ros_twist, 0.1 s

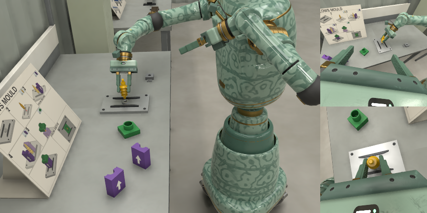R 609 15 936, 19 55 -81, 95 -31 1, 31. L 403 268 1191, 71 -50 -50, -65 -74 -20, 110. Base. Camera 784 1359 1664, -20 -83 -52, -96 26 -5

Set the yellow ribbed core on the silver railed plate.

right_twist: {linear: {x: 0.003, y: -0.001, z: -0.006}, angular: {x: 0.00, y: 0.00, z: 0.00}}
right_gripper: {position: 0.025}
left_twist: {linear: {x: 0.000, y: 0.000, z: 0.000}, angular: {x: 0.00, y: 0.00, z: 0.00}}
left_gripper: {position: 0.110}
cmd_vel: {linear: {x: 0.000, y: 0.000}, angular: {z: 0.00}}
